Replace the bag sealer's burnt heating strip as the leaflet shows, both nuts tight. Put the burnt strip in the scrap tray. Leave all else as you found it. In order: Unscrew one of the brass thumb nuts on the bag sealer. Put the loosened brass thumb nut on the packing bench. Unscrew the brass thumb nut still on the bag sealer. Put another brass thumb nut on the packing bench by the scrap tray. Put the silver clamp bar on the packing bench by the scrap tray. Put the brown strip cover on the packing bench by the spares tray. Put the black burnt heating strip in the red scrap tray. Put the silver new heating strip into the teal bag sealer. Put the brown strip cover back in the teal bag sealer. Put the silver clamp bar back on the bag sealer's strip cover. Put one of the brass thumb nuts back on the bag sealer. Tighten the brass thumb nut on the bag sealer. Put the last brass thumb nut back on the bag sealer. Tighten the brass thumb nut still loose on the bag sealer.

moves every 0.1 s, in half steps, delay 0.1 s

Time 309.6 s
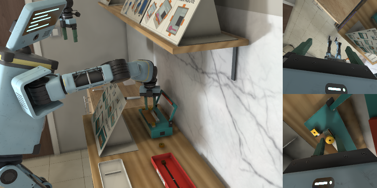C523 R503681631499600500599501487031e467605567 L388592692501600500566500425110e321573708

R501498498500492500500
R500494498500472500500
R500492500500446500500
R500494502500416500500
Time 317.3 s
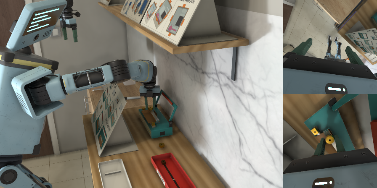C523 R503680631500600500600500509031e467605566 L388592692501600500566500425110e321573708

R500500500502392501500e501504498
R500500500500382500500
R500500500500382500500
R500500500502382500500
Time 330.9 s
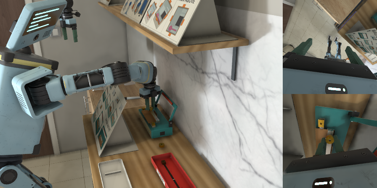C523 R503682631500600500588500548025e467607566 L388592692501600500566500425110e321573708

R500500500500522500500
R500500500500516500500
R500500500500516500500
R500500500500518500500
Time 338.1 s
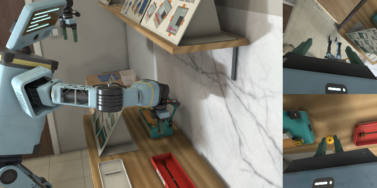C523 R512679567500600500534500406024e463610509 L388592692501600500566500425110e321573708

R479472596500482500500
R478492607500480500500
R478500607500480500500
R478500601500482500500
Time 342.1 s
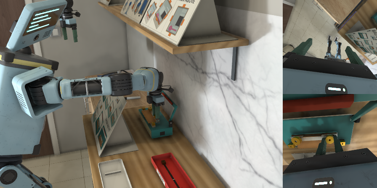C523 R509681604500600500523500403024e470610540 L388592692501600500566500425110e321573708

R502502500500616500500e500494502
R502502500500618500500
R501502498500618500500
R501502498500618500500e500494500
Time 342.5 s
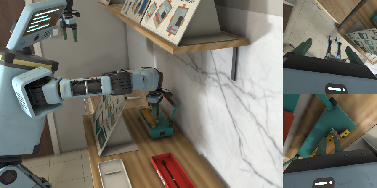C523 R509681604500600501432501426024e470609540 L388592692501600500566500425110e321573708

R501502498500618502500
R500502498500620502500
R500502498500620502500e498488500
R500502498499618502500
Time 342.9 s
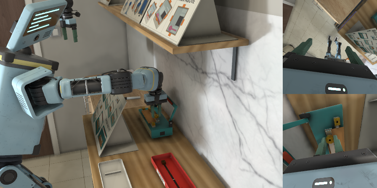C523 R510681604501600501400501507024e470608540 L388592692501600500566500425110e321573708

R500502498499618502500
R500502498499618502500
R500502498499618502500
R500502498500618502500e499488504
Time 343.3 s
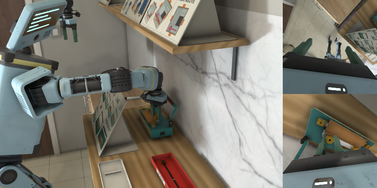C523 R510681604501600501433500574024e470607541 L388592693501600500566500425110e321573708

R500502498500618502500
R500502498500618502500
R498502499500618502500
R498502499499618502500
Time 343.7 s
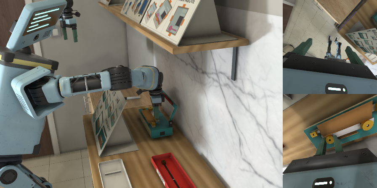C523 R510681604501600500526499596024e470605541 L388592693501600500566500425110e321573708

R498502499499618502500
R498502499500618502500e499490504
R498502499500618502500
R498502499499616502500
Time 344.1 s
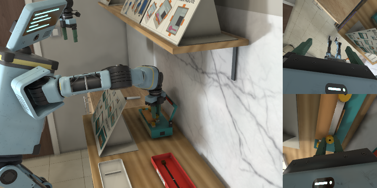C523 R510681604501600500586499551024e470603542 L388592692501600500566500425110e321573708

R500502500499604502500e500506502
R500502500500584502500
R500502500500548502500
hold
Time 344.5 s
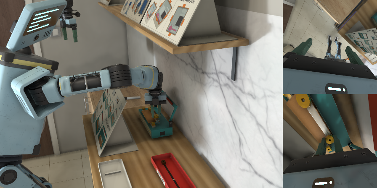C523 R510682604501600500599499484024e470603542 L388592692501600500566500425110e321573708

R500502500500504502500
hold
hold
R500502500500498500510
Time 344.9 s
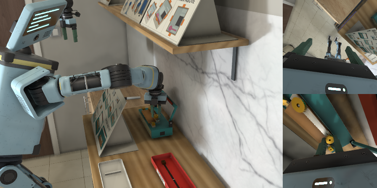C523 R510682604501600500598499480024e470603542 L388592692501600500566500425110e321573708

R500502500500498500507
hold
hold
R500498500500496502500
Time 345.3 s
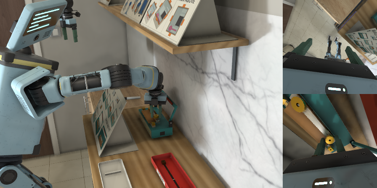C523 R510682604501600500598499481031e470603542 L388592692501600500566500425110e321573708

R500492500500476500500
R500488500500448500500
R500490500502416500500
R500498500502394500500
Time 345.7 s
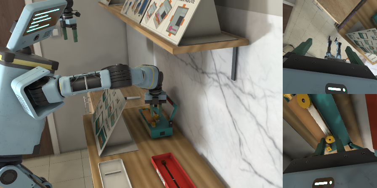C523 R510680604500600500600500508031e470604541 L388592692501600500566500425110e321573708

R500500500500384500500
R500500500500384498500
R500502500500384498500e500500500
R500500500500382500500
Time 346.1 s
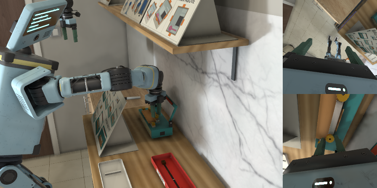C523 R509680604500600500559500581031e470605540 L388592692501600500566500425110e321573708

R500498502500380500500
R500502500500382500500
R500500500500382500500
R500500500502382500500
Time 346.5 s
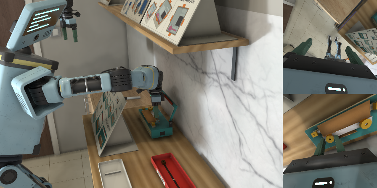C523 R509680604500600500474500597031e470607540 L388592692501600500566500425110e321573708

R500500500502382500500e499500496
R500502500500382500500
R500498502500382500500
R500502500500382500500
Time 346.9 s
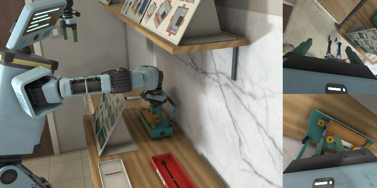C523 R510680604500600500409500541031e470608540 L388592692501600500566500425110e321573708

R500500500502382500500
R500500500502382500500e499498496
R500500498500382498500
R500500500500382498500
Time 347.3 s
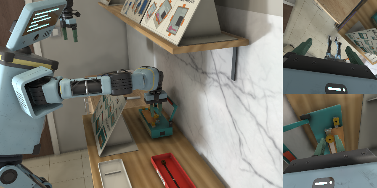C523 R510680604500600500410500455031e470609539 L388592692501600500566500425110e321573708

R500500500500382500500
R500500500500382500500
R500500500500382500500
R500500500500382500500e500500500
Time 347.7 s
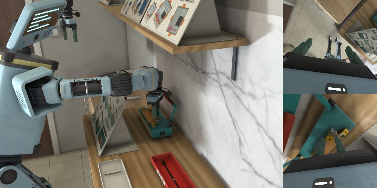C523 R509680604500600500478500402031e470611539 L388592692501600500566500425110e321573708

R502500500500382500500
R500500500500386500500
R500504500500406500500
R500508500500432500500
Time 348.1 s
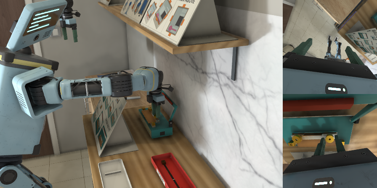C523 R509680604500600500565500424031e470612539 L388592692501600500566500425110e321573708

R500506500500462500500
R500502500500488500469
hold
hold
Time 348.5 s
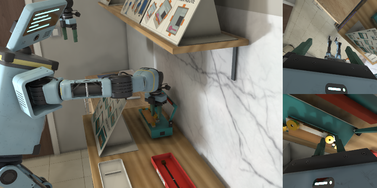C523 R509681604500600500576500435026e470612539 L388592692501600500566500425110e321573708

hold
R500500500500504500500
R500500500500524500500e500494502
R500500500500552500500
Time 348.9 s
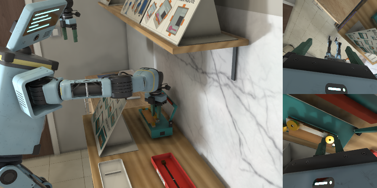C523 R509681604500600500571500430026e470612539 L388592692501600500566500425110e321573708

R500500500500584500500
R500500500500606500500
R502500500500616500500e498490500
R502500500500618500500
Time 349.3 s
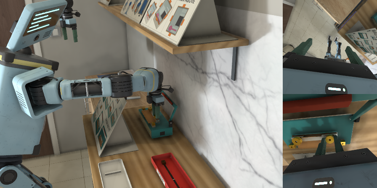C523 R509681604500600500517500401026e470611539 L388592692501600500566500425110e321573708

R502500500500618500500
R501500498500618500500
R501500498500618500500
R500500498500618502500e500492502
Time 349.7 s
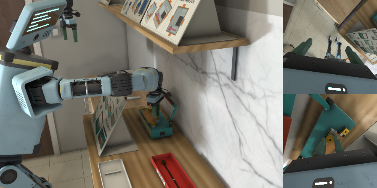C523 R509681604501600500435501424026e470610539 L388592693501600500566500425110e321573708

R500500498500618502500
R500500498498618500500
R500500498498618500500
R500500498499620502500e499492504
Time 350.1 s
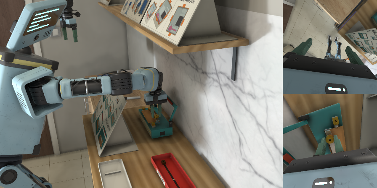C523 R510681604501600501401501514026e470609539 L388592693501600500566500425110e321573708

R500500498499620502500
R500500498499618502500
R500500498500618502500
R500500498500618500500e501492504
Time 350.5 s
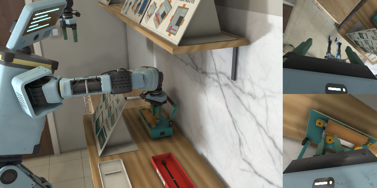C523 R510681604500600500439500579026e470608540 L388592693501600500566500425110e321573708

R500500498500618500500
R500500498499618502500
R500500498499618502500
R500502498500618500500e499486504
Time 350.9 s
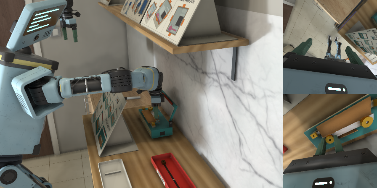C523 R510681604500600500523500597026e470607540 L388592693501600500566500425110e321573708

R500502498500618500500
R500502498498618500500
R500502498499618502500
R500502498500614502500
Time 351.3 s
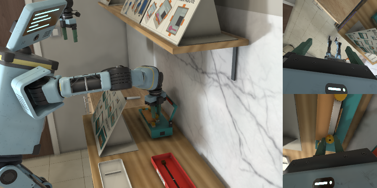C523 R510681604501600501594499533026e470605541 L388592692501600500566500425110e321573708

R500502500498594500500
R500502500498570500500
R500500500500538502500
hold
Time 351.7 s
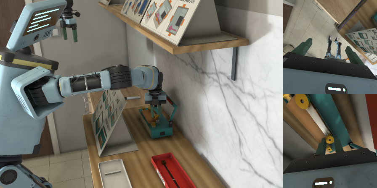C523 R510681604500600500598500481026e470604542 L388592692501600500566500425110e321573708

R500500500500502500500
hold
hold
R500500500500500500510
R500500500500500500505
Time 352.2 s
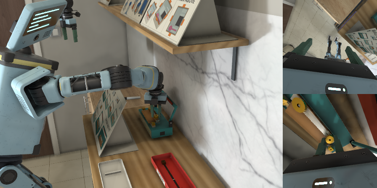C523 R510681604500600500598500480026e470604542 L388592692501600500566500425110e321573708

hold
R500500500
hold
hold
hold
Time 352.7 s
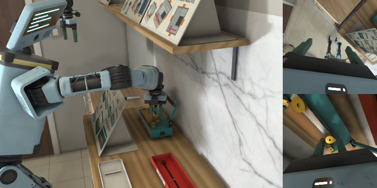C523 R509681604500600500598500480031e470604541 L388592692501600500566500425110e321573708

hold
R500500500500496500500
R500496500500474500500
R500492500500446500500e500496502
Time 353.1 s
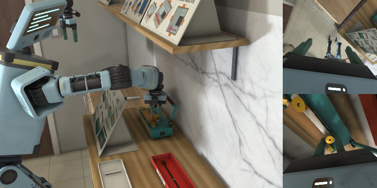C523 R510681604500600500599500488031e470604541 L388592692501600500566500425110e321573708

R500492500500416500500e500498500
R500496500500394500500e500502498
R500500500500386500500
R500502500500382500500
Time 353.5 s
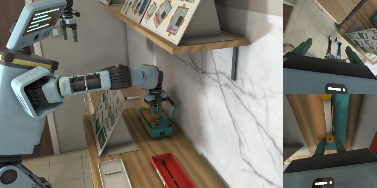C523 R509680604500600500575500566031e470604541 L388592692501600500566500425110e321573708

R500502500500382500500
R500500500502382500500
R500500498502382500500e501504496
R500500498500382498500
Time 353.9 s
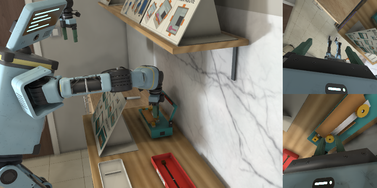C523 R509680603500600500507500600031e470607540 L388592692501600500566500425110e321573708

R500498502500382498500
R500500500500382500500
R502500500502382500500e501506498
R500500500502382500500
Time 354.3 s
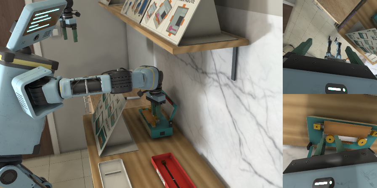C523 R510680603500600500427500569031e470608540 L388592692501600500566500425110e321573708

R500500500500382500500
R500500500500382500500e500502500
R500500500500382500500
R500500502500382500500
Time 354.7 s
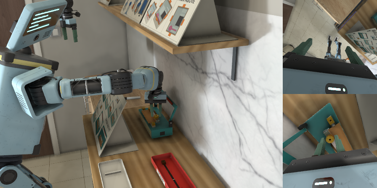C523 R509680604500600500401500487031e470609539 L388592692501600500566500425110e321573708

R500502500500382500500
R500500500502382500500e499500496
R500500500502382500500
R500498500500382500500
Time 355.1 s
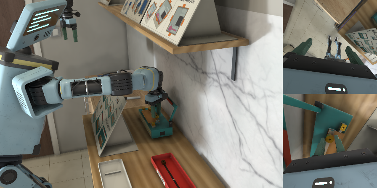C523 R509680604500600500457501410031e470610539 L388592692501600500566500425110e321573708

R500502498500382500500
R500500500500382500500
R500500500500382498500e500500500
R500500500500386498500
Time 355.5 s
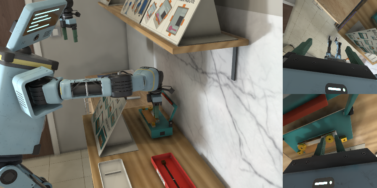C523 R509680604500600500533500405031e470611539 L388592692501600500566500425110e321573708

R500504500500406500500
R500510500500432500500
R500508502500462500500
R500502500500488500469
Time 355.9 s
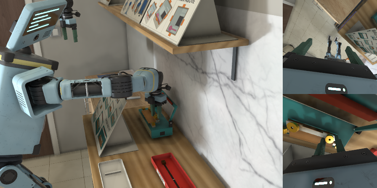C523 R510681604500600500576500435031e470612539 L388592692501600500566500425110e321573708

hold
hold
hold
R500500500500504500500
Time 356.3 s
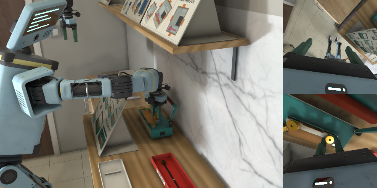C523 R509681604500600500576500435026e470612539 L388592692501600500566500425110e321573708

R500500500500526500500
R500500500500552500500
R500500500500582500500e500492502
R500500500500606500500
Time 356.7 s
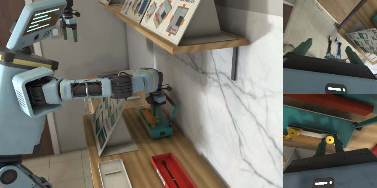C523 R509681604500600500548500412026e470612539 L388592692501600500566500425110e321573708

R500500500500616500500
R500500500500618502500
R500500498500618502500e501492504
R501500498500618500500
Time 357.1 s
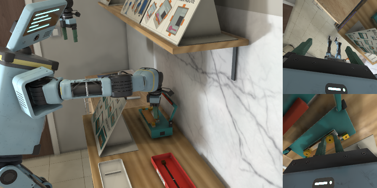C523 R509681604500600500453501412026e470611539 L388592692501600500566500425110e321573708

R500500498498618500500
R500500498498618500500
R500500498498618500500
R500500498500620502500e501494504
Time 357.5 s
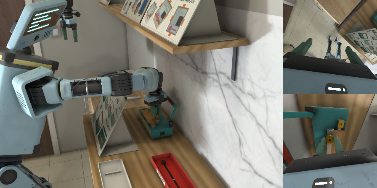C523 R509682604501600500402501481026e470610539 L388592692501600500566500425110e321573708

R500500498500620502500
R500500498498618500500
R500500498499618502500e499490504
R500500498499618502500
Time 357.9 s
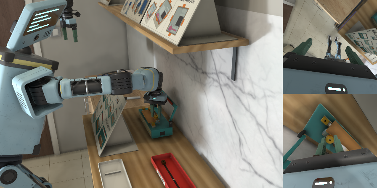C523 R510682604500600501423500564026e470608540 L388592693501600500566500425110e321573708

R500500498498618500500
R500500498498618500500
R500500498498618500500
R500500498498618500500e499490502
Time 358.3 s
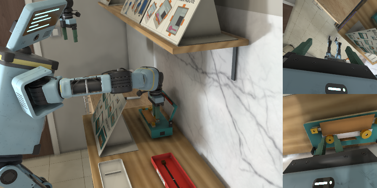C523 R510682604500600500490500600026e470608540 L388592692501600500566500425110e321573708

R500502498498618500500
R500502498498618500500
R500502498499618502500
R500502498499618502500e500492508
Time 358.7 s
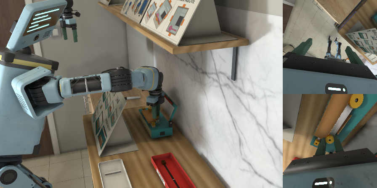C523 R510682604500600501571499571026e470606541 L388592692501600500566500425110e321573708

R500502498498618500500
R500502498498614500500
R500502500500594502500
R500502500500568502500
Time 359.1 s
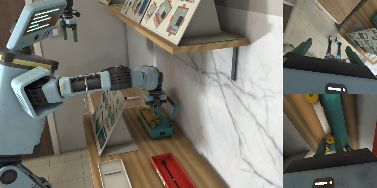C523 R510682604501600500600499497026e470605541 L388592693501600500566500425110e321573708

R500502500500538500500
hold
hold
hold
